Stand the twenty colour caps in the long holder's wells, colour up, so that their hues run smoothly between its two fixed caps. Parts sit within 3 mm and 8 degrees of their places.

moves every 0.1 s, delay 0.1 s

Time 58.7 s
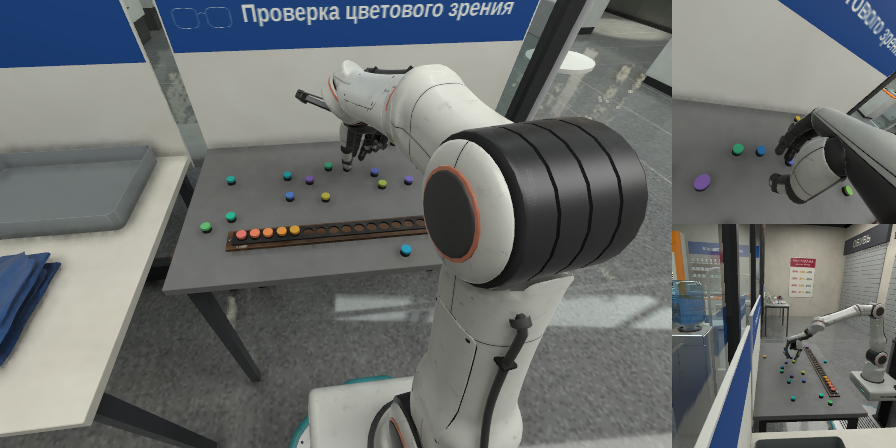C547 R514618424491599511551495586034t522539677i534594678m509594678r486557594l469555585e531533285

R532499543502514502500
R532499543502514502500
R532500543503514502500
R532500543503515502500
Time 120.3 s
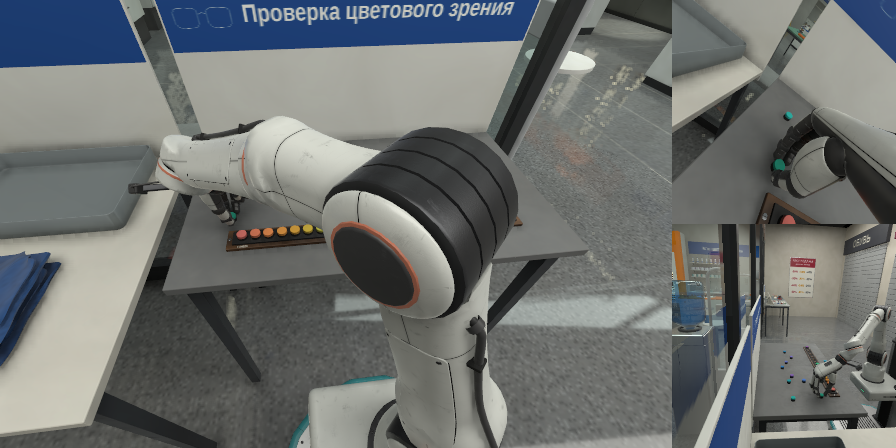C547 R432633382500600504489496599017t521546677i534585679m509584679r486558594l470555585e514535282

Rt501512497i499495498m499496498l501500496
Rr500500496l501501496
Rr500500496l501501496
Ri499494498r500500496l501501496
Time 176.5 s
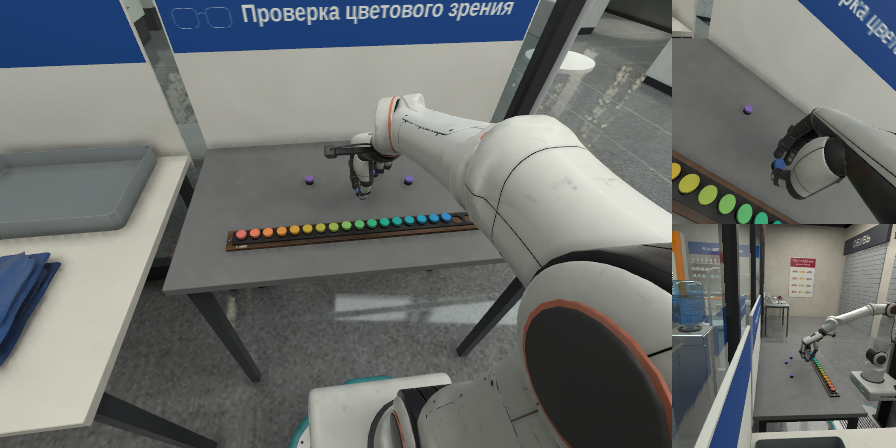C547 R520620392499600505488495599015t522549676i534586678m509585678r485561580l469559572e536530257

R554500488
R555500488
R556500489
R555500489
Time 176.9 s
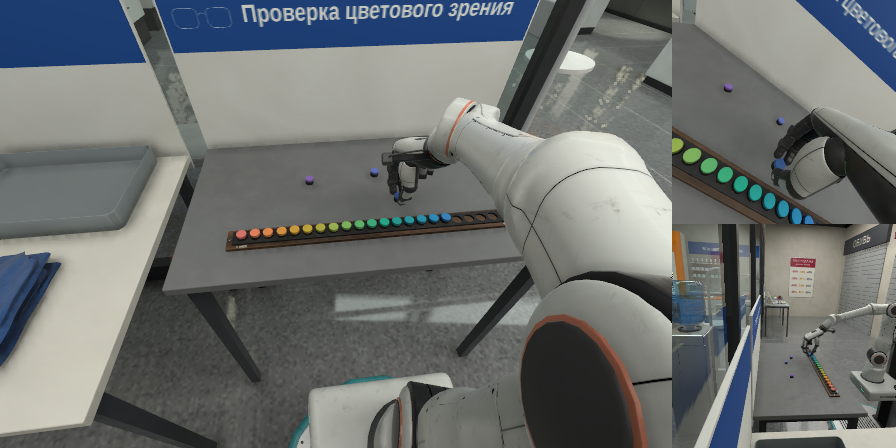C547 R543620387499600505489494599015t522549676i534586678m509585678r485561580l469559572e534531253

R554501489
R553502489
R549506489
R540511491499500500500
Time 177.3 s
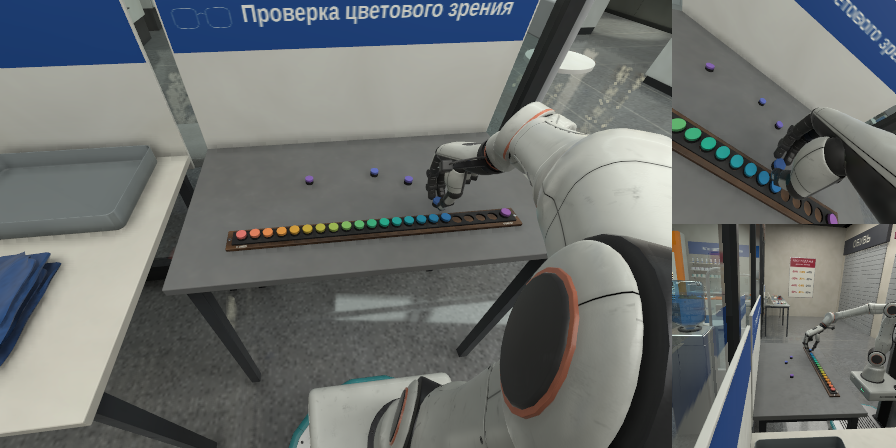C547 R567620382499600506488494599015t522549676i534586678m509585678r485561580l469559572e533530257

R526515495
R512516498
R502511499
R499505499
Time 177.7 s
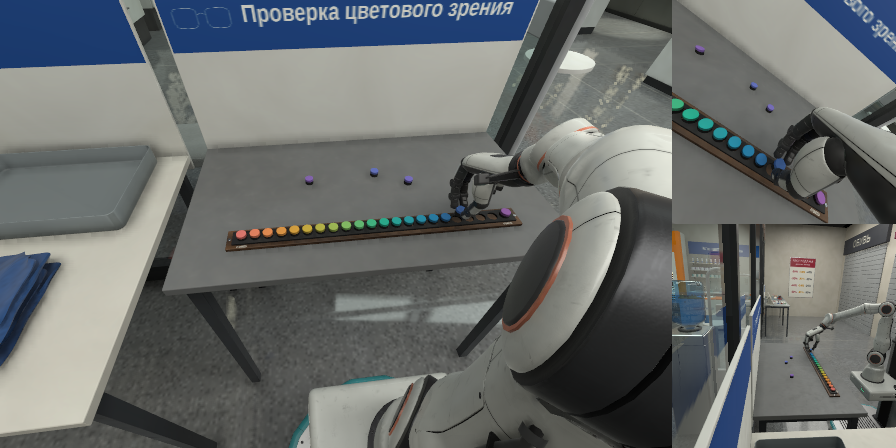C547 R579626380498600505488495599015t522549676i534586678m509585678r485561580l469559572e535530262

hold
hold
hold
hold
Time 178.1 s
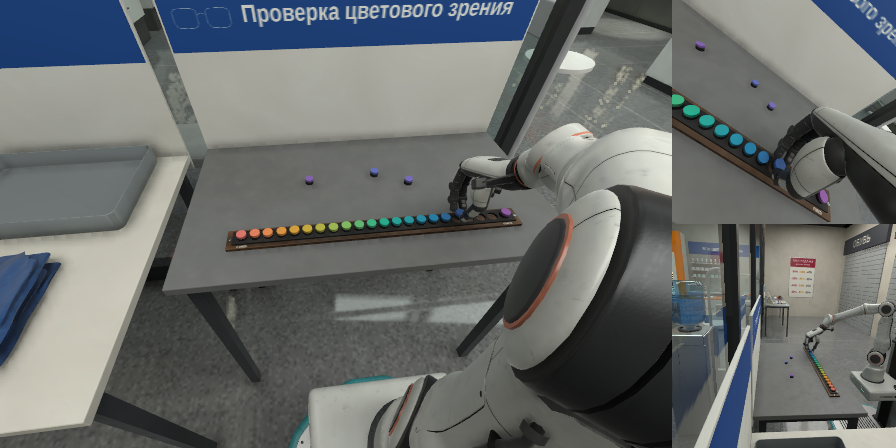C547 R579627380499600505488495599015t522549676i534586678m509585678r485561580l469559572e536530263

hold
R499499500
hold
R499500500t501508498m500495498
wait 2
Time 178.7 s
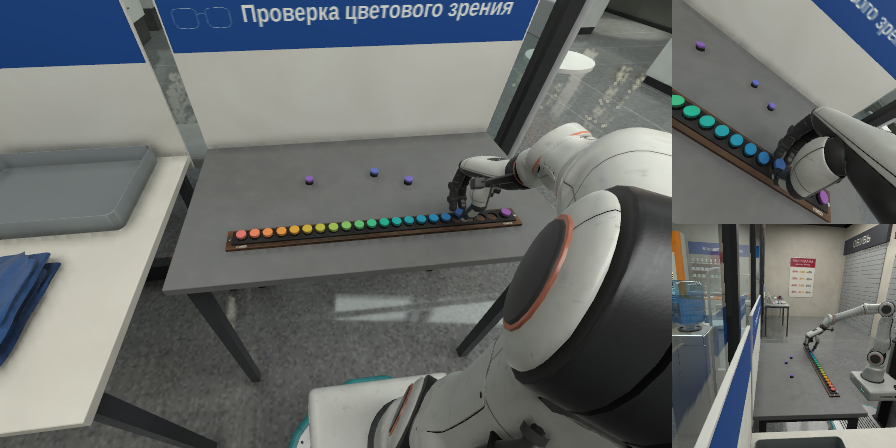C547 R578627380499600505488495599015t522549676i534586678m509585677r485561580l469559572e535530262

R500503500
R500507500
R500508500
R500506499
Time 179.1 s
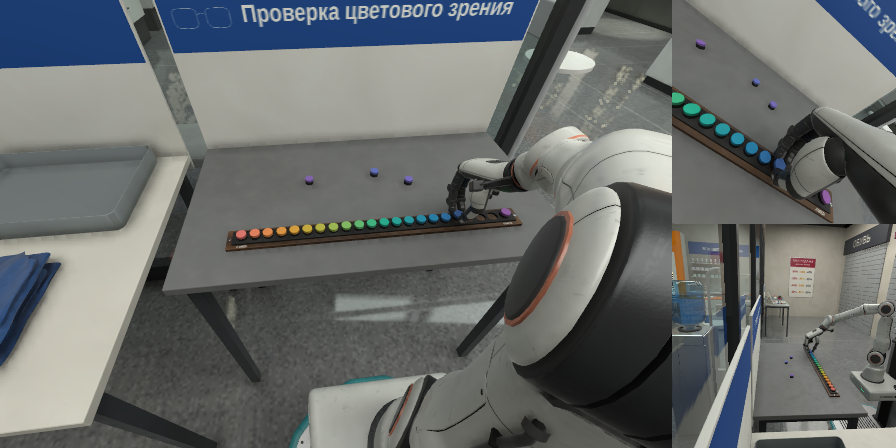C547 R579629380499600504488495599015t522548676i534586678m509585677r485561580l469559572e536530263

R500503499
hold
hold
R500499500500501500500t500504499i500498499m500498499
Rt499500500i500499500m500499500
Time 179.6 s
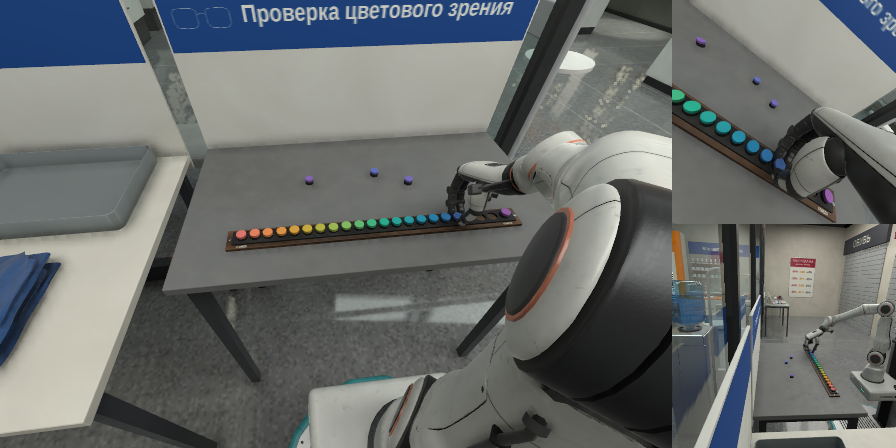C547 R579631380499600505488495599015t522548676i534586678m509585677r485561580l469559572e536530264

R500500500500501500500t500499500i500501500m500501500
Rt500499500i500502500m500502500
R500499499500502499500t500498500i500503500m500503500
R500498499t500497500i500503500m500503500
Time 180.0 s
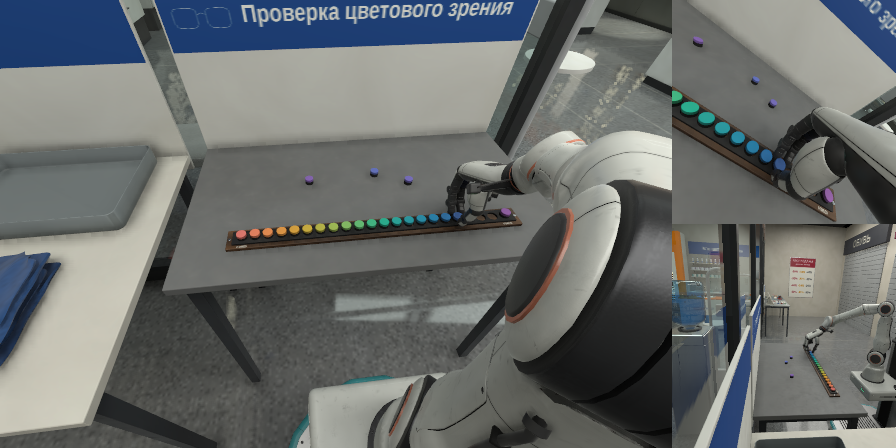C547 R579631380499600504490495599019t522546676i534587678m509586678r485561580l469559572e536530264

R499491500t500494500i500506500m500507500r500497504l501497503
R498484502t500494500r501496505l501496505
R489478511r500498509l501497508
R478478523r500499507l501499506
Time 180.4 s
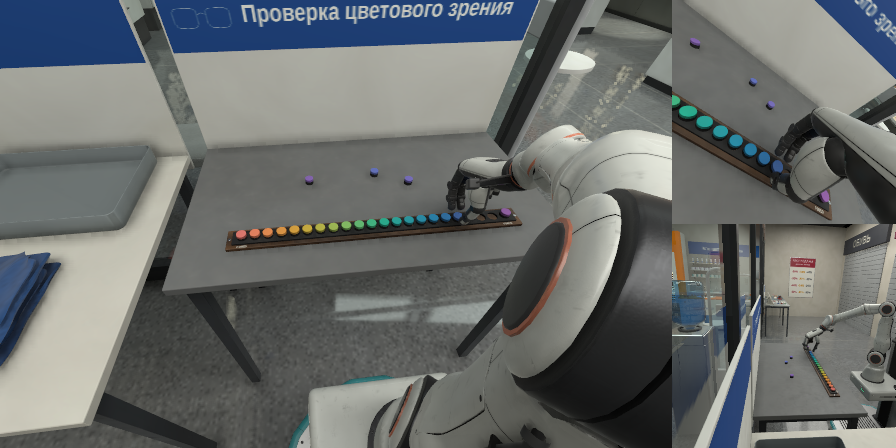C547 R578627380500600505492495600030t522541676i534593678m509593678r486558583l469556575e535530262

R468483533500499500500r500499505l501499504
R464491537r500500503l501500503
R463497538r500500503
R463499537r500500503l500500502
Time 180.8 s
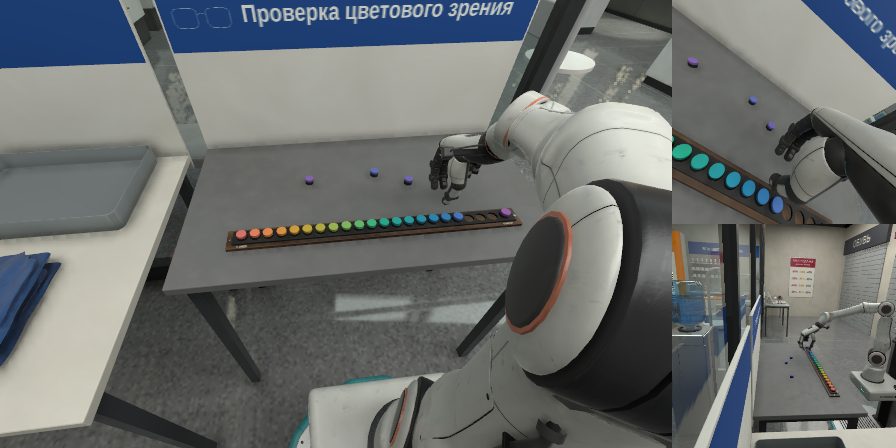C547 R566620393500600504491496600033t521539676i534594678m509594678r486557591l470555582e537530265

R463500538r500500502l500500502
R463500538501499501500
R462500538
R463500537
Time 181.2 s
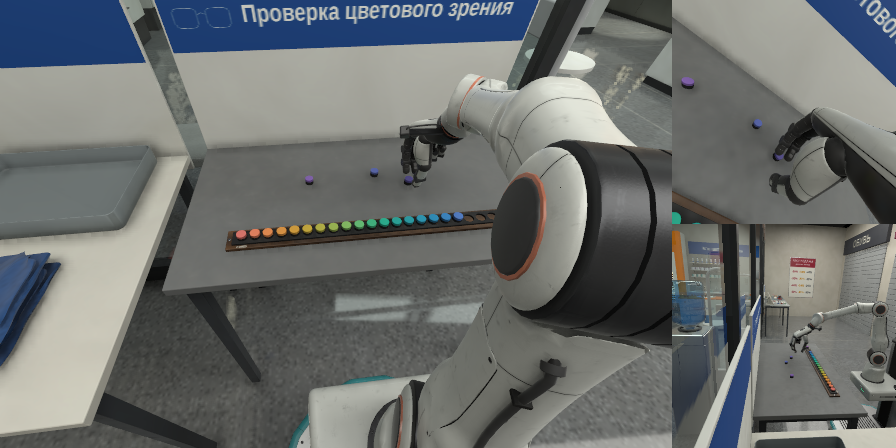C547 R550620409500600503490497599033t521539676i534594678m509594678r486557594l470555585e539531277

R463502537
R466506535502499500500
R474512527
R482516519
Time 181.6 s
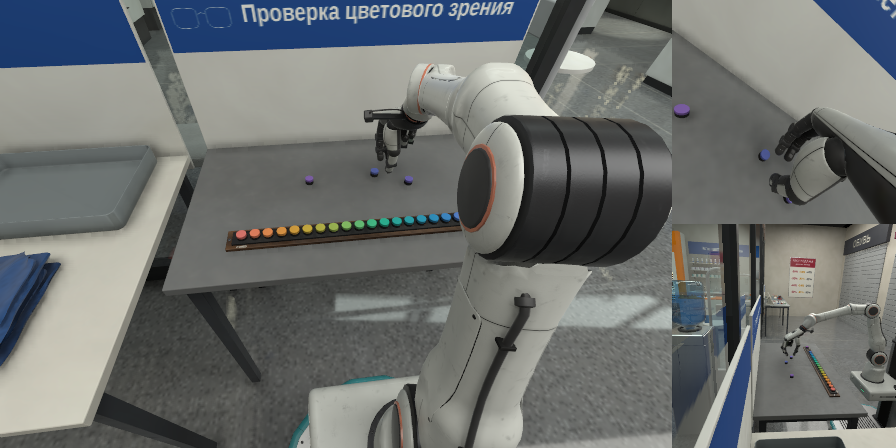C547 R534622425500600503489497599033t521539676i534594678m509594678r486557594l470555585e538534290

R491516509
R498512502
R501506499
hold
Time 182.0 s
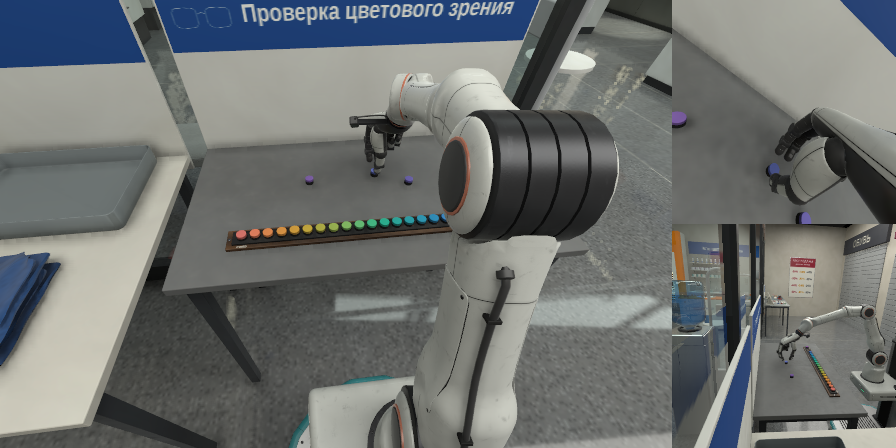C547 R529628430500600504489496599033t521539676i534594678m509594678r486557594l470555585e537537296

hold
hold
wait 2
R501499498
hold
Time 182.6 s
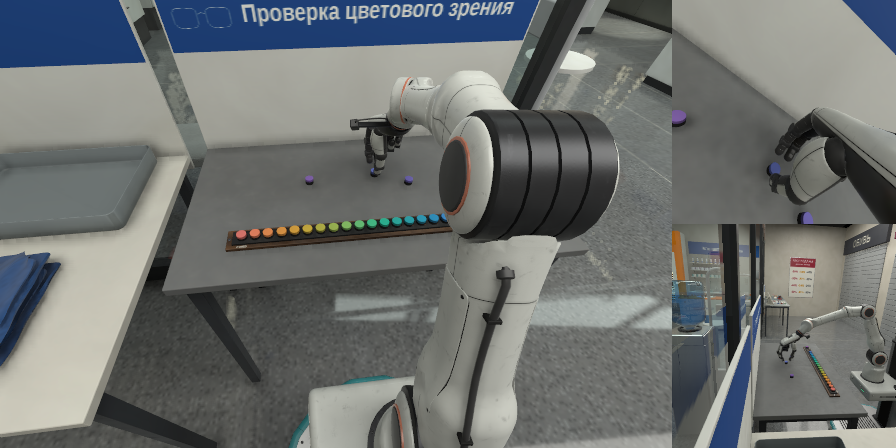C547 R529629430500600504489496599033t521539676i534594678m509594678r486557594l470555585e537537296

hold
hold
R500506499t500502500i500498500m500498500
R500512499t500504500i500496500m500495500
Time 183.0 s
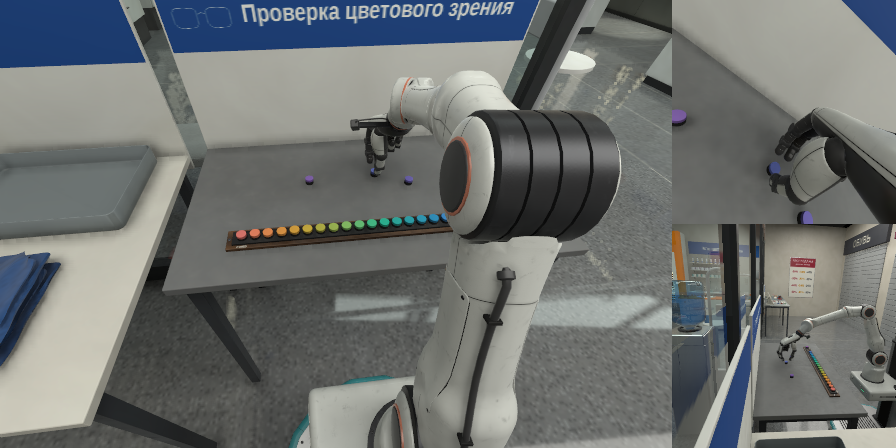C547 R530629430500600505489495599033t521539676i534594678m509594678r486557594l470555585e537536296

R500512499i500496500
R500505499t500504500i500496500m500495500
R500501499t500503500i500496500m500495500
Rt500503500i500496500m500495500
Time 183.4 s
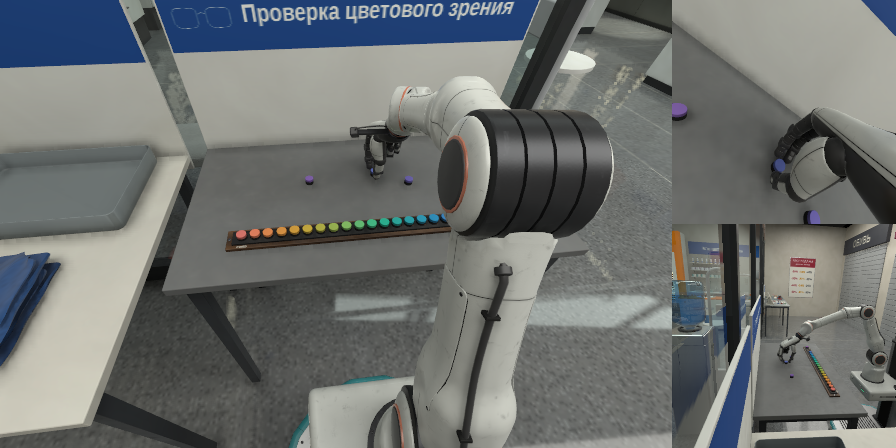C547 R529633430500600504489496599023t522544676i534589678m509588678r486557594l470555585e537537297

Rt500503500i500495500m500495500
Rt499504500i500495500m500495500
Rt499499500i500495500m499500500
Rt500503499i499500499m500499499
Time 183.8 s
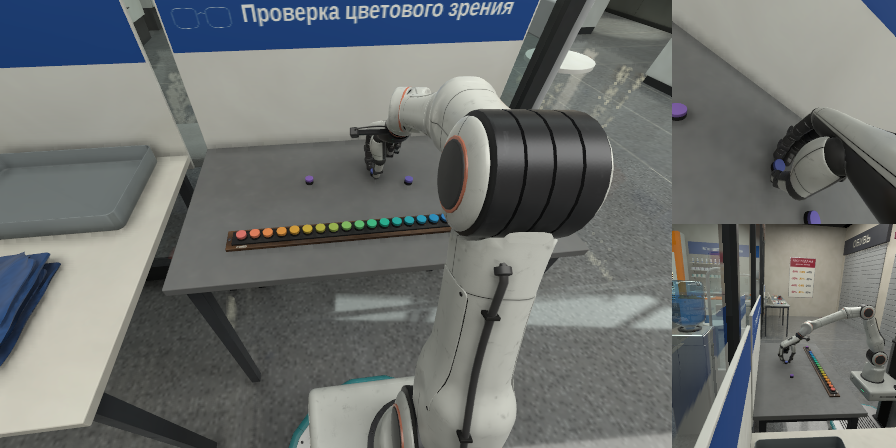C547 R529633430500600504489496599017t521545677i534584678m509583679r486557594l470555585e537537297

Rt501507498i499499499m500497498r500500497l501501498
Rt501509498r500500496l501501496
Rt501507498i500497499r500500496
Rr500500496l501501496
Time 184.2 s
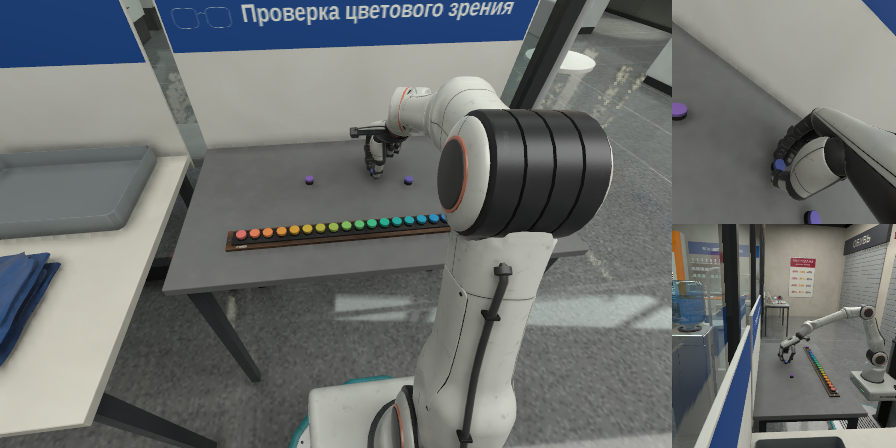C547 R529633430500600504489496599016t522547676i534585678m509583678r486557591l470556582e537537297

R500497499i499496499m500496499r500500496l501501496
R500489499r500501496
R503481497r500501496l500501497
R514474488t501507498m499496498r500501496l500501497
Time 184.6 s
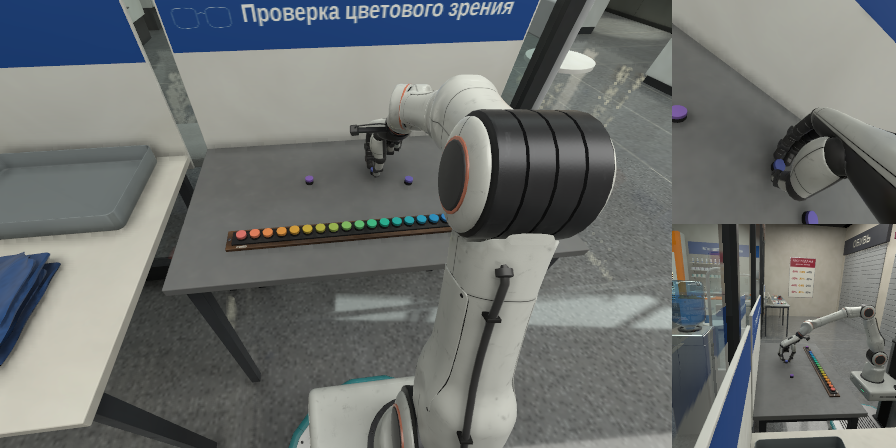C547 R529630430500600505489495599016t522546676i534584678m509583678r486558586l470557577e537537296

R526473477r500501496l500501497
R535478469t501508498r499501497l500501497
R539488465t500509498r499501497
R542496464i499496499r499502498l500501498
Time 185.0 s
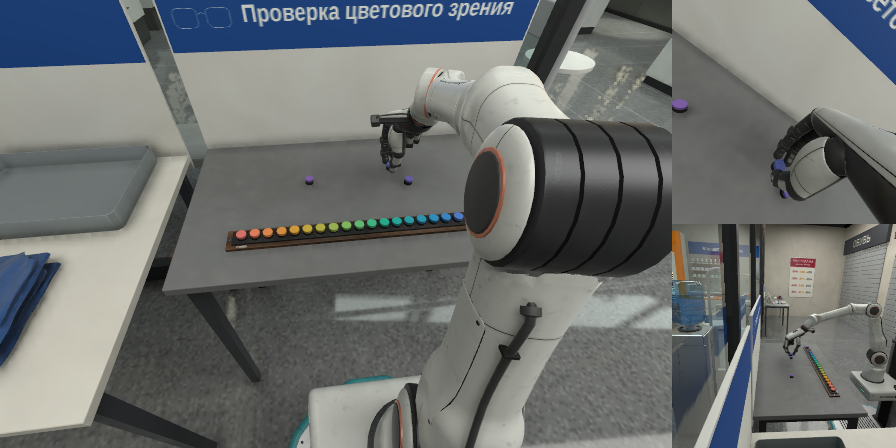C547 R541621420500600505489495599015t522547676i534584678m508582678r486559581l469559574e538533286

R543498462
R543500462r500502499
R542500463499499500500
R543500462
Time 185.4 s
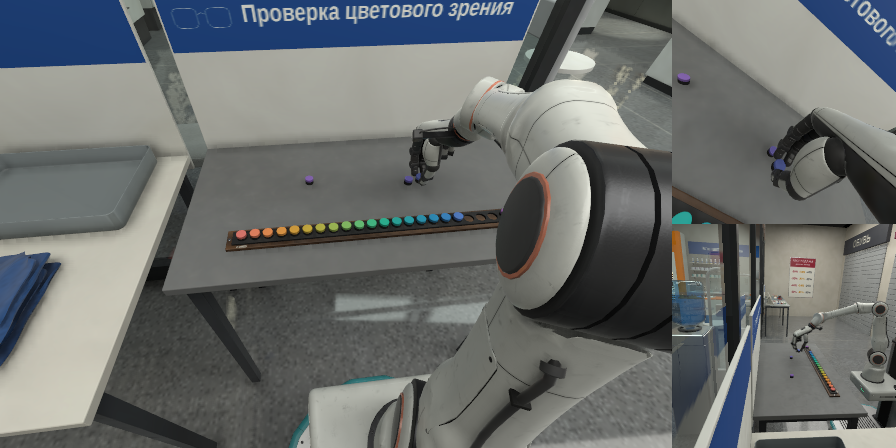C547 R560620404500600506489494599015t522547676i533584678m508583678r486560580l469559572e539531274

R542500463
R542502463
R541504464
R534510470
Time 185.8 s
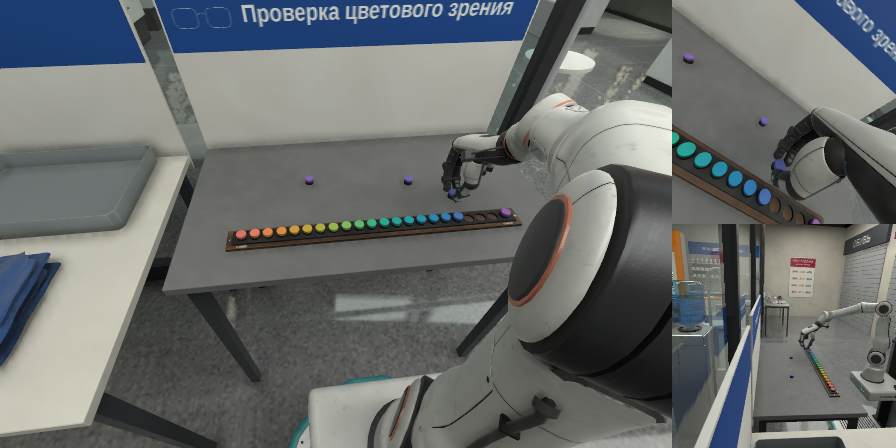C547 R578620389499600506488494599015t522547676i533584678m508583678r486561579l469559572e538530267

R525514478
R513516489
R504514496
R500508499
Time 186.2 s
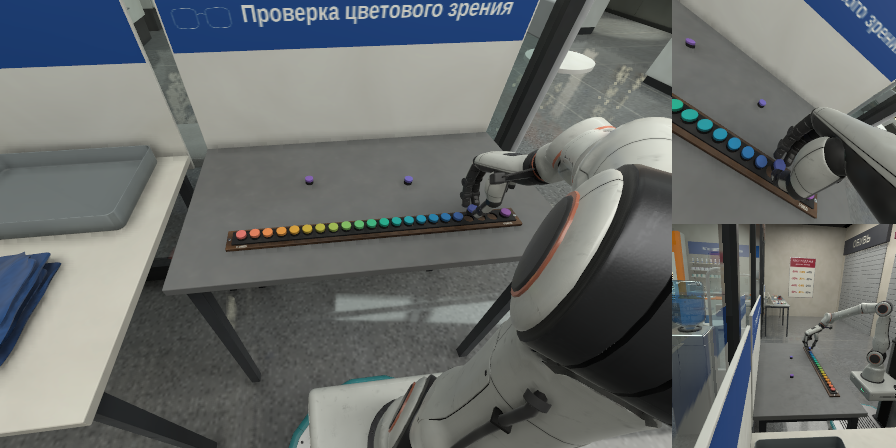C547 R586626381499600505488494599015t522547676i533584678m508583678r486561579l469559572e538530266

hold
hold
hold
R500504499
